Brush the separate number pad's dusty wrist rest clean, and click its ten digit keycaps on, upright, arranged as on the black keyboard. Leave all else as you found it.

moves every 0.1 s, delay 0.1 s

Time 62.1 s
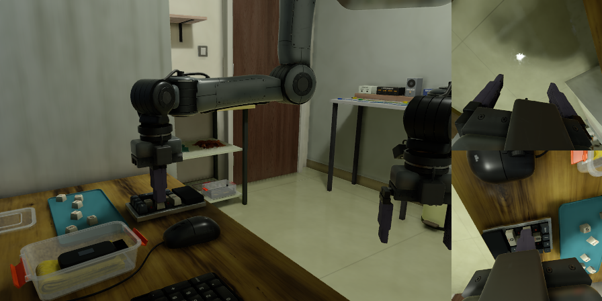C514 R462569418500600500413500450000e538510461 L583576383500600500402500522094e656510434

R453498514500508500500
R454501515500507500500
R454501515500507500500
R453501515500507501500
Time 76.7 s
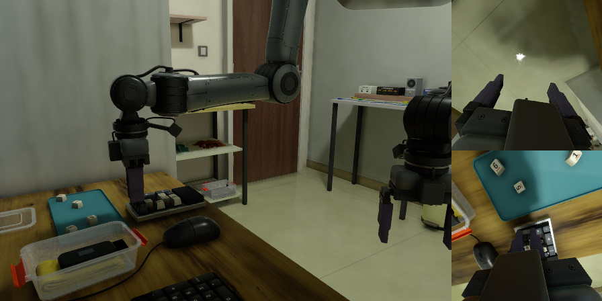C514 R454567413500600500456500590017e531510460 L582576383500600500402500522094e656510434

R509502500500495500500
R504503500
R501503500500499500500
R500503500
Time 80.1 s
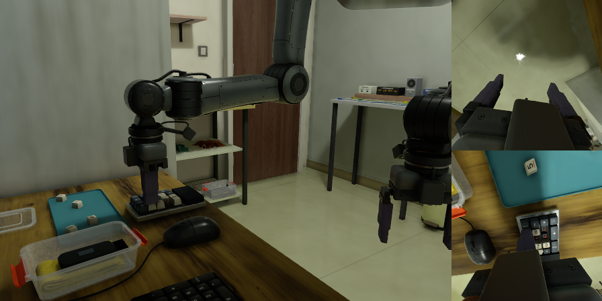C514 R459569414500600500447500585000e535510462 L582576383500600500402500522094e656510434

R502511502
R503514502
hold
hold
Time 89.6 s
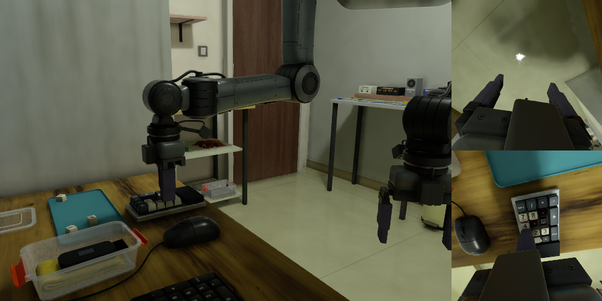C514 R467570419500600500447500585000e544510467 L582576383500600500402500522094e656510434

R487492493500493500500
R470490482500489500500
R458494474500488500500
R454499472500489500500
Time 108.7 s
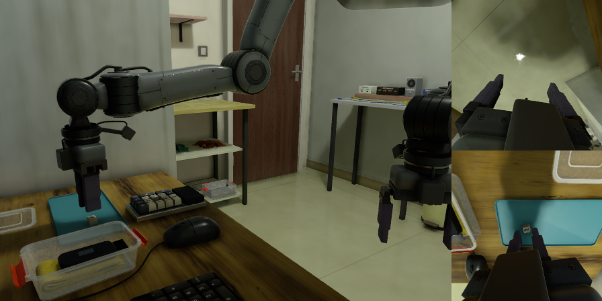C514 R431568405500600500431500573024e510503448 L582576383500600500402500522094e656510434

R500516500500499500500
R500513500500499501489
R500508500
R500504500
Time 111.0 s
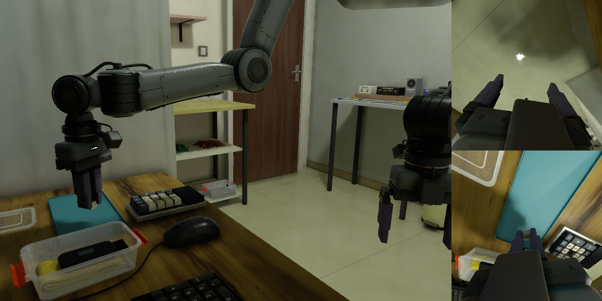C514 R431567405500600499542501591017e510502443 L582576383500600500402500522094e656510434

R525501513500514500500
R532501517500516500500
R534501518501518500500
R534501518501518499500
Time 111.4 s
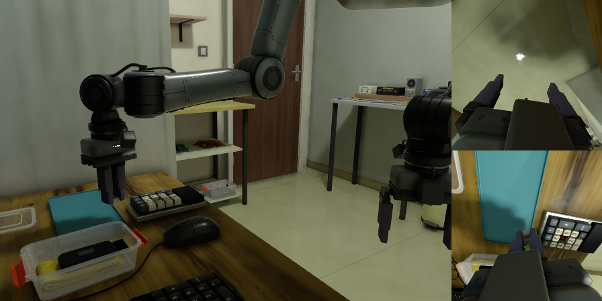C514 R443567411499600499563501578017e518506450 L582576383500600500402500522094e656510434

R533501518500517499500
R532501517500517499500
R526500514500514500500
R518500510500509500500
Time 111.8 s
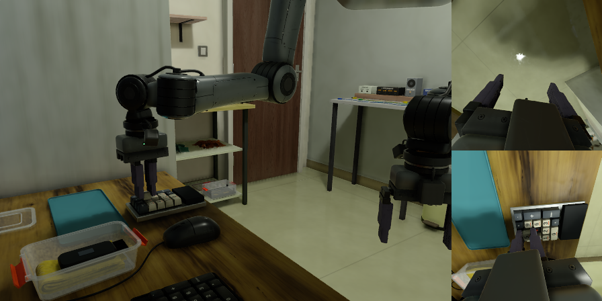C514 R457567418500600500581500558017e528509461 L582576383500600500402500522094e655510434

R509502505500505500500
R503504501
R501503500
R500502500
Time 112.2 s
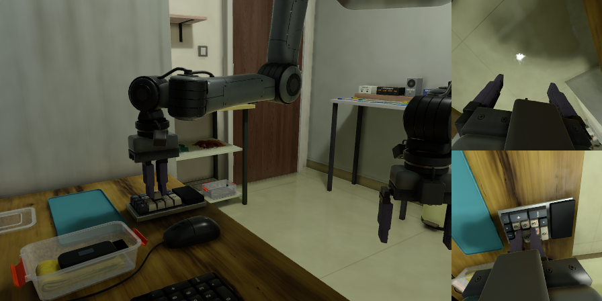C514 R461568420500600500585501553017e532510464 L582576383500600500402500522094e656510434

hold
hold
hold
R500502500500501499500
R500503500
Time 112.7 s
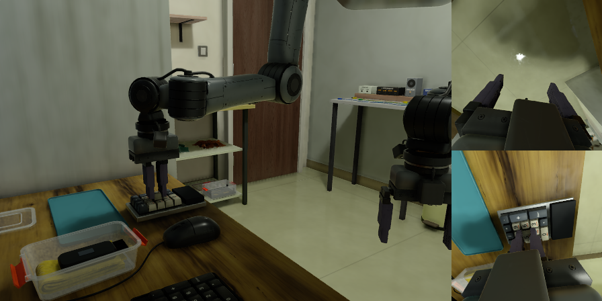C514 R461568420500600500585500553017e532510464 L582576383500600500402500522094e656510434

R499503500
R500503500
hold
hold
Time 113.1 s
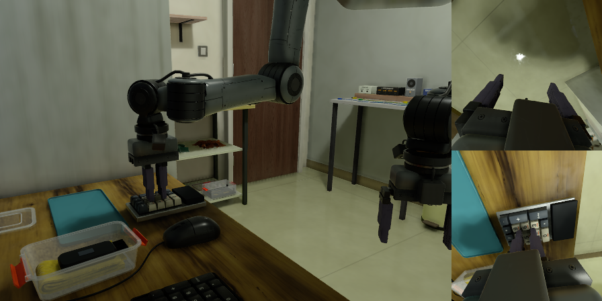C514 R461570420500600500585500552017e532510463 L582576383500600500402500522094e656510434

hold
R500500500500500500510
R500500500500500500503
hold
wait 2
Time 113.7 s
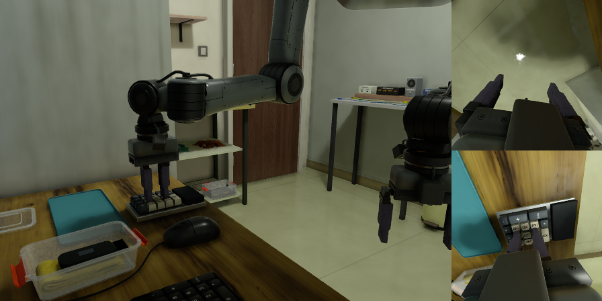C514 R461570420500600500585500552027e533510462 L582576383500600500402500522094e656510434

hold
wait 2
R500497500
R500495499501500500480
hold
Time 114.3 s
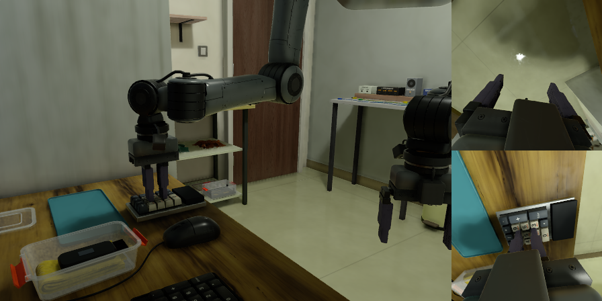C514 R461569420500600500585500552020e532510463 L582576383500600500402500522094e656510434

R500499500500500500500
hold
hold
hold
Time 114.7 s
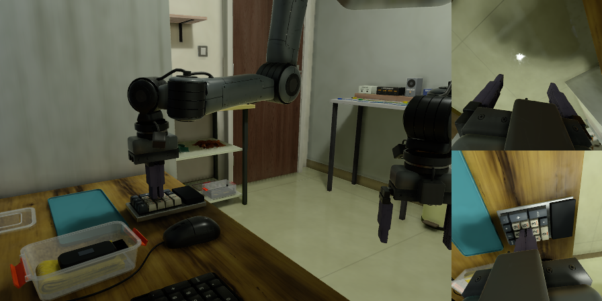C514 R461568420500600500585500552000e531510464 L582576383500600500402500522094e656510434

hold
R500503500
R500507500
R501508501
R502508501
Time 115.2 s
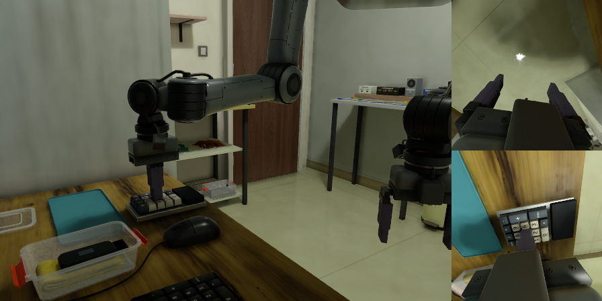C514 R461570420500600500585500552000e532510463 L582576383500600500402500522094e656510434

R503511502
R504513502
R504513502
hold
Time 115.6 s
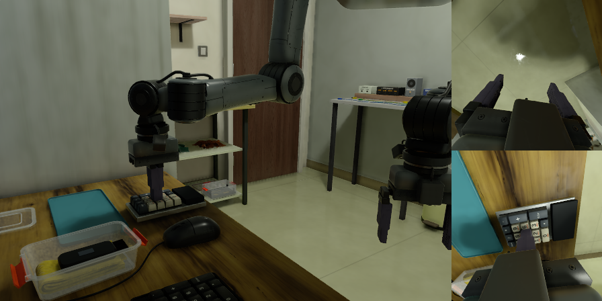C514 R461570420500600500585500552000e533510462 L582576383500600500402500522094e656510434

hold
R503505502
R503495503500500500540
R501478509500500500540
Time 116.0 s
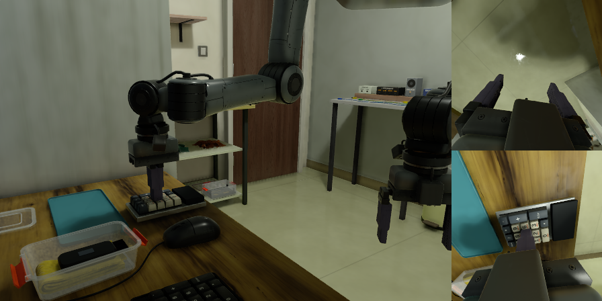C514 R461570420500600500585500552000e533510463 L582576382500600500402500522094e656510434

R496464514500500500540
R493468515500500500540
R496480511500500500540
R500491505500500500540
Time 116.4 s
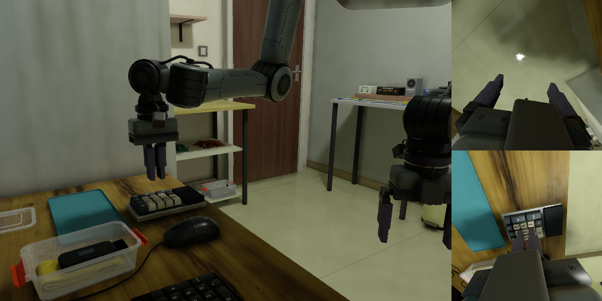C514 R460558426500600500585500552019e527509474 L582576383500600500402500522094e656510434

R500497502500500500540
R500499500500500500540
R500500500500499500532
hold
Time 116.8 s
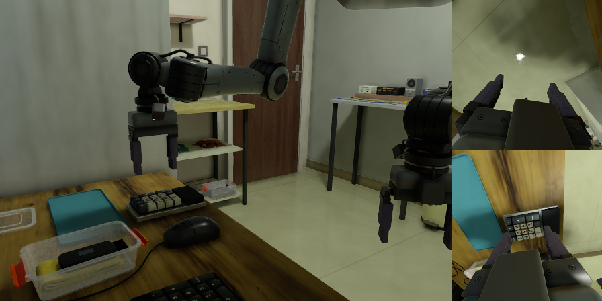C514 R460556427500600500585500552077e526508477 L582576383500600500402500522094e656510434

hold
hold
hold
hold
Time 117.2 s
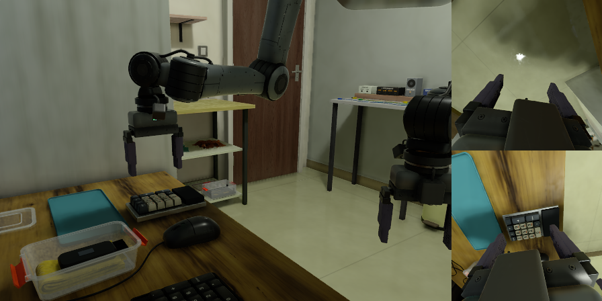C514 R460556427500600500585500553094e526508477 L582576383500600500402500522094e656510434

hold
hold
hold
hold
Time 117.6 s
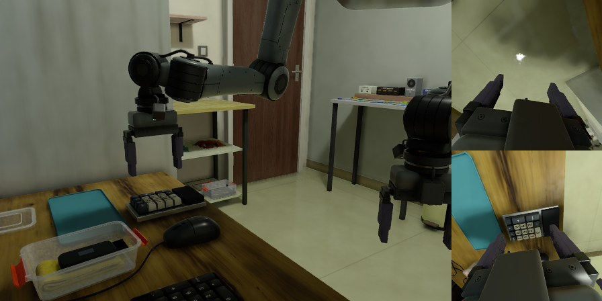C514 R460556427500600500585500553094e526508477 L582576383500600500402500522094e656510434

hold
hold
hold
hold
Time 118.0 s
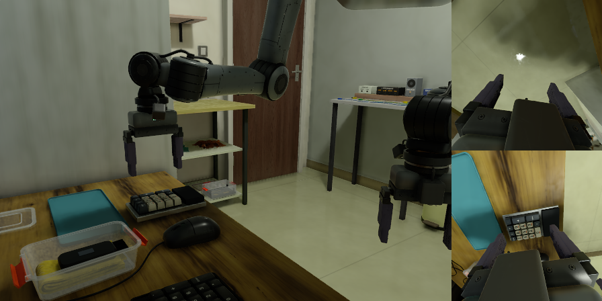C514 R460556427500600500585500553094e526508477 L582576383500600500402500522094e656510434

done
